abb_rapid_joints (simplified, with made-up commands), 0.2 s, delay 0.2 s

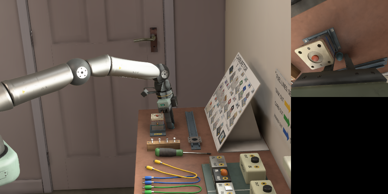R joints 0 77 -11 32 4 65 47, 796 -58 20, 11 -12 -99, 76 65 0, 32. Torso joints 579. Base. Camera -308 -1557 845, 51 78 -35, 82 -56 -5
MoveAbsJ [-0.5,77.1,-10.8,31.8,3.9,64.9,46.9], v10, fine, tool0;
g_MoveTo 32.0;
Set_torso [579.3];
Set_base [0.0,0.0,0.0];

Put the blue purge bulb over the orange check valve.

MoveAbsJ [-0.5,77.0,-10.8,31.9,3.9,64.8,46.8], v10, fine, tool0;
g_MoveTo 19.0;
Set_base [0.1,0.0,0.0];
